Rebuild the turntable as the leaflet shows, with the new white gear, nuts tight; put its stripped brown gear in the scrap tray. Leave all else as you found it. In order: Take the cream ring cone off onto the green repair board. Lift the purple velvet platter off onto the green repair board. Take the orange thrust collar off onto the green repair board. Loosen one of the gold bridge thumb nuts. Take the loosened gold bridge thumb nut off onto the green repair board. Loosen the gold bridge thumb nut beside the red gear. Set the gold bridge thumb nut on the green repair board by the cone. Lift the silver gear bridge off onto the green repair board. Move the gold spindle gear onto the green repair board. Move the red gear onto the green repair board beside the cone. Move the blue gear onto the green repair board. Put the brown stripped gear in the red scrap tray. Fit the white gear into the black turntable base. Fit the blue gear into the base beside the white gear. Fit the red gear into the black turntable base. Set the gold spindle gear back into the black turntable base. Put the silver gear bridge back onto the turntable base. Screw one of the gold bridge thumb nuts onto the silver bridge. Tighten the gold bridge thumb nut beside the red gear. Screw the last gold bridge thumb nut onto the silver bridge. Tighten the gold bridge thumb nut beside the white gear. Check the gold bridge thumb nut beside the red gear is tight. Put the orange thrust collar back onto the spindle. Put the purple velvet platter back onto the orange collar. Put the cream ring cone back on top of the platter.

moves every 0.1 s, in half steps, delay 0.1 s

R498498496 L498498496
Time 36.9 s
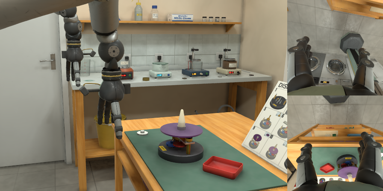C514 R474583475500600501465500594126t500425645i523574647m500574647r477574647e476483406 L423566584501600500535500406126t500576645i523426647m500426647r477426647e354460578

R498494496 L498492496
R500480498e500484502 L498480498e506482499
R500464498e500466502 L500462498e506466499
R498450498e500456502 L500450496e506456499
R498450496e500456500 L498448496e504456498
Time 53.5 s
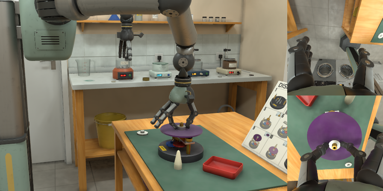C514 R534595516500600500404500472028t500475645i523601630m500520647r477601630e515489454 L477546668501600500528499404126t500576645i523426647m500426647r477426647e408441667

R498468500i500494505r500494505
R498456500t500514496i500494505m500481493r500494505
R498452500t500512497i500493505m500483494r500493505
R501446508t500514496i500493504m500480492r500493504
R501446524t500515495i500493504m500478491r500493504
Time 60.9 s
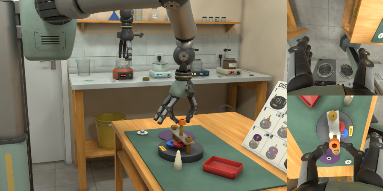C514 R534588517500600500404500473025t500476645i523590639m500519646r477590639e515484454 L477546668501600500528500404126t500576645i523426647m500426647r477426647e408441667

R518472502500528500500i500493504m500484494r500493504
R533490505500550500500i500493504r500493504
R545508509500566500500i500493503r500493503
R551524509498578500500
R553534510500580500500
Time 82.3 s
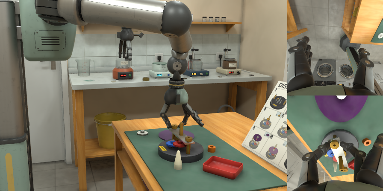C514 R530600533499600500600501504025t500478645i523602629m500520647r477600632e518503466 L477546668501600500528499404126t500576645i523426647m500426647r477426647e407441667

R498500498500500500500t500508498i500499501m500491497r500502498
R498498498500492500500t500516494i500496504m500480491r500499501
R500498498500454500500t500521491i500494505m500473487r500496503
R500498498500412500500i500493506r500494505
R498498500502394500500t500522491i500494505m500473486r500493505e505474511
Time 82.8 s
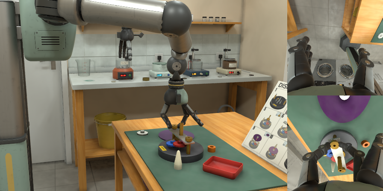C514 R530600533500600500598500519018t500480644i523599632m500516645r477598634e518502466 L477547668501600500528499404126t500576645i523426647m500426647r477426647e407441667

R498498498502388502500t500523490i500494505m500470485r500493505
R498496498500388502500i500494504
R498498498500388500500r500495503
R498498498502388500500i500497502m500470484e503478510
R498496498500388500500t500522491i500495503r500496502
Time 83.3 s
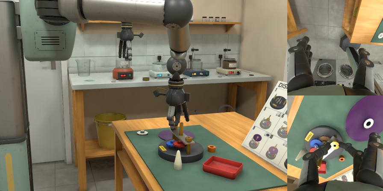C514 R530601533500600500535500594017t500481644i523590639m500516645r477589640e519497468 L477547668501600500528499404126t500576645i523426647m500426647r477426647e407441667

R498498498500390500500m500470485r500496502
R498498496500390502500t500521491r500496502e503476514
R498498496500388502500i500497501m500471485r500496502
R498498496500388500500e502472518
R498498496500388500500t500520492i500497501m500472486r500496502
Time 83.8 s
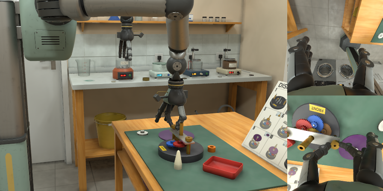C514 R529600533500600500445500584017t500481644i523585642m500516645r477583643e519490471 L477546668501600500528499404126t500576645i523426647m500426647r477426647e407441667

R498498496500388500500t500519492i500495502
R500498496502390502500e500474516
R499498494502390502500i500496502m500473487e499488510
R499498494500388500500r500499500
R500498496500390500500t500514495m500479491e502504498
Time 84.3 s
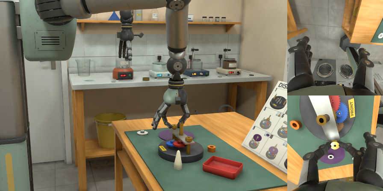C514 R529600533499600500402500483017t500481644i523579644m500516645r477579645e519483474 L476547668501600500528499404126t500576645i523426647m500426647r477426647e407441667

R500498496500390500500t500505499i500501500m500493498
R500500496502398500500t500499500i500501499m500501500r500501500e500506500
R500498496502436500500
R500498496500490500500
R498500496500548500500t500500499m500500499
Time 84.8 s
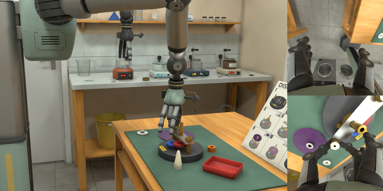C514 R530600533500600500451500413021t500479645i523578645m500518646r477579645e519484474 L476547668501600500528499404126t500576645i523426647m500426647r477426647e408441667

R498500498500594498500t500498500m500502500
R498498498500614498500t500495500i500508496m500506500r500508496
R496498498500616500500t500495500i500515492m500507501r500513492
R498500498500616500500t500497500i500515492r500517489
R498500500500616500500i500515490m500502501r500515489
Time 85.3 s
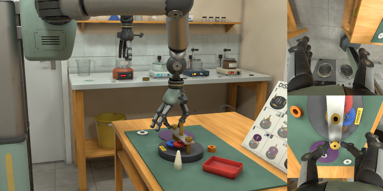C514 R529600533500600500403500474030t500475645i523586641m500523646r477586642e519490470 L477546668501600500528499404126t500576645i523426647m500426647r477426647e407441667

R498498500498618498500i500510492r500511492e497522494
R498498498498616500500i500507494r500506495e500510504
R500500500500616500500r500503497
R500500500500618498500
R500498498500616498500e497520494
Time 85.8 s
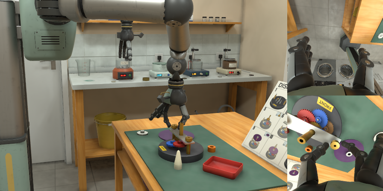C514 R529600533500600500433500574033t500474645i523601630m500525647r477601630e519496468 L476547668501600500528499404126t500576645i523426647m500426647r477426647e408441667

R498498498500616500500r500501499
R500498498500616500500
R500498498500616500500e498514498
R500500498500616500500e503490508
R500500498500616498500t500502500m500497500e503492508
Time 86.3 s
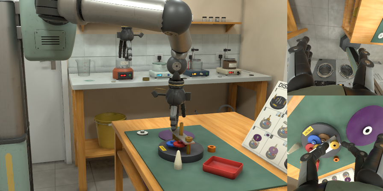C514 R530600533500600500536500593033t500474645i523602630m500525647r477602629e518501466 L477546668501600500528499404126t500576645i523426647m500426647r477426647e408441667

R500498498500618498500t500505500m500494500
R498498496500608500500
R500498496500568500500t500505500m500494500
Rt500505500m500495500
Rt500505498i500499501m500492497r500499501
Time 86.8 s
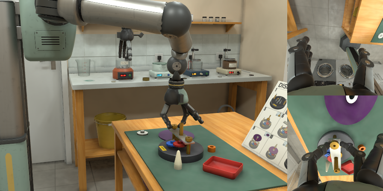C514 R530600533500600500597500525024t500478645i523602630m500519647r477602629e517503466 L476546668501600500528499404126t500576645i523426647m500426647r477426647e407441667

R498498498t500512495i500495504m500482492r500496503
R498498498500500500500t500515494i500494505m500479490r500494505
Rt500516494i500494505m500479490r500494505
R500498498500492500500t500518493i500494505m500475488r500494505e503490508
R498498498500450500500t500518492i500493505m500475487r500493505
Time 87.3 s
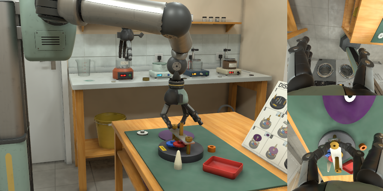C514 R530600533500600500597500523018t500480644i523597634m500515646r477597633e517503466 L477547668501600500528499404126t500576645i523426647m500426647r477426647e407441667

R498498498500406500500t500520492i500493505m500473487r500493504
R498498498502388500500i500493504r500493504
R498498498502382502500i500493504r500493504e505472511
R498498498500382502500
R498498498500382500500t500519493i500494503r500494503
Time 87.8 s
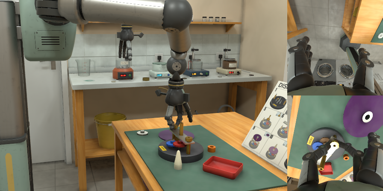C514 R530600533500600500551500586017t500480644i523587641m500515646r477587640e518498467 L476547668501600500528499404126t500576645i523426647m500426647r477426647e407441667

R498498496500382500500t500518493i500495503m500473487r500495503
R498498496500382500500i500495502m500474487r500495503e502472514
R498498496500384500500
R498498496500384502500t500517493i500498501m500475488r500496502
R497498494500382502500i500498501
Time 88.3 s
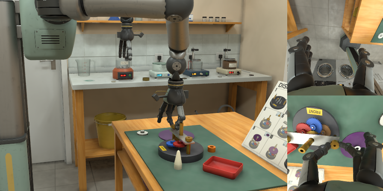C514 R529600533500600500445500584018t500480644i523579644m500516646r477580644e519491470 L477546668501600500528500404126t500576645i523426647m500426647r477426647e408440667

R499498494502382500500m500476489e500472518
R499498494502384500500t500516494
R499498494500384500500
R499498494500384500500e500472520
R500498496500384500500
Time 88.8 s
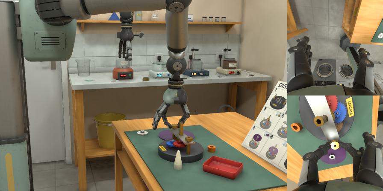C514 R529600533500600500401500488018t500481644i523578645m500516646r477578645e519484474 L476546668501600500528499404126t500576645i523426647m500426647r477426647e407441666

R500500496500386500500
R502500496500392500500e499490510
R500496496500430500500e500502498
R500492496500474500500
Re501508492
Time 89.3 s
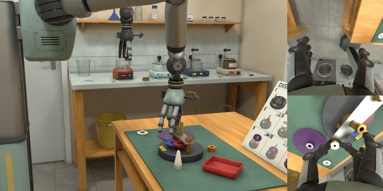C514 R529600533500600500452500412018t500481644i523577645m500516646r477578645e519480477 L476547668501600500528499404126t500576645i523426647m500426647r477426647e407441667

hold
hold
hold
R500484498e501504488
R498472498500502500500e500506480
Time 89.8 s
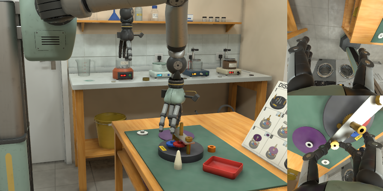C514 R530600533500600500454500411018t500481644i523577645m500516646r477578645e519481476 L477547668501600500528499404126t500576645i523426647m500426647r477426647e407441667

R492472501500514500500e499500490
R483478506500530500500
R471490515500552500500
R462508522500570500500
R456524525500578500500
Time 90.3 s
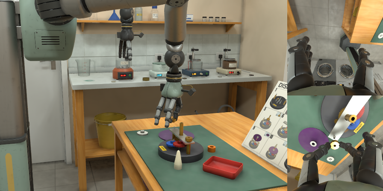C514 R527594535500600500435500424018t500481644i523577645m500516646r477578645e519482473 L477546668501600500528499404126t500576645i523426647m500426647r477426647e407441667

R458532525500580500500
R458540523500582500500
R458546523500582498500e501550526
R458552523500578498500e499552528
R462556520500572500500e495560531
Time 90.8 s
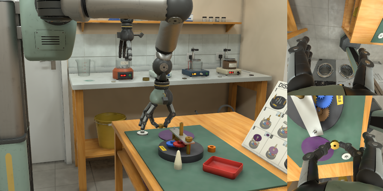C514 R515604542500600500401500490018t500481644i523577645m500516646r477578645e520494478 L477547668501600500528499404126t500576645i523426647m500426647r477426647e408441667

R471552515500552500500e494552521
R483548508502532500500e494542515
R492538501502514500500
R496528498t500511496m500482493
R498514498500500500500t500504499m500494498
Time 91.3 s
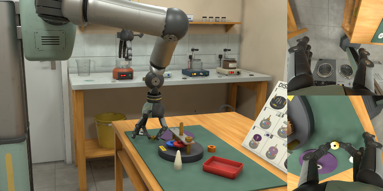C514 R509618546500600500405500531018t500481644i523577645m500516646r477578645e518507483 L477547668501600500528499404126t500576645i523426647m500426647r477426647e407441667

R498500498t500499500m500501500
hold
Rt500499500
Rt500499500m500500499
Rt500497500m500502500
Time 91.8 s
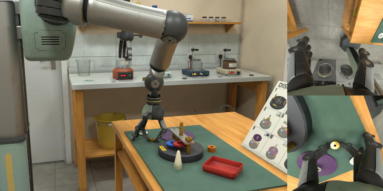C514 R509619546500600500405500531022t500479645i523577645m500518647r477578645e518508484 L477547668501600500528499404126t500576645i523426647m500426647r477426647e407441667

Rt500492500i500508496m500508500r500508496
Rt500491500i500515492m500509500r500514492
Rt500494500i500516491m500506500r500514492
Rt500498500i500513491m500503500r500513491
R500490496i500511492r500510493
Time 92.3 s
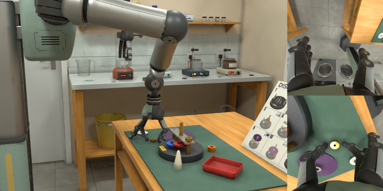C514 R509619546500600500405500531037t500471645i523590639m500526646r477589639e518508484 L476547668501600500528499404126t500576645i523426647m500426647r477426647e407441667

R500476496i500509493r500508494
R501454494r500506496
R503432490500502500500r500505496
R514416478500504500500i500501499
R524412459500506500500
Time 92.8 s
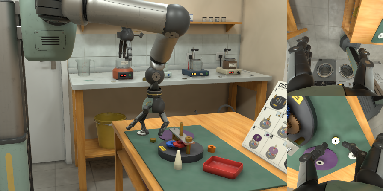C514 R510610545500600500405500532038t500471645i523602630m500527646r477602630e519502481 L477547668501600500528499404126t500576645i523426647m500426647r477426647e408441667

R536416440500508500500r500502498e499438434
R545428429500510500500
R550442420500510500500
R553452412500512500500
R556468407498512500500i500502498r500503497
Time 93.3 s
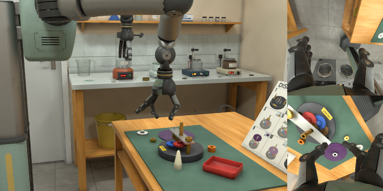C514 R520589529500600501408500539038t500471645i523601630m500527646r477601631e517488461 L477546668501600500528499404126t500576645i523426647m500426647r477426647e407441667

R556482407498512500500
R555496412500512500500e473492439
R546514423500510500500e479502454
R534526442500508500500e487512473
R520536464e497516492
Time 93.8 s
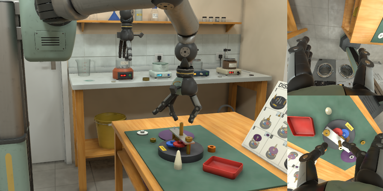C514 R535586505500600501413499549038t500471645i523601631m500527646r477600631e510485442 L476546668501600500528499404126t500576645i523426647m500426647r477426647e407441667

R510536481498502500500 Le506498501
R503528494
R498516498
R498502500
hold
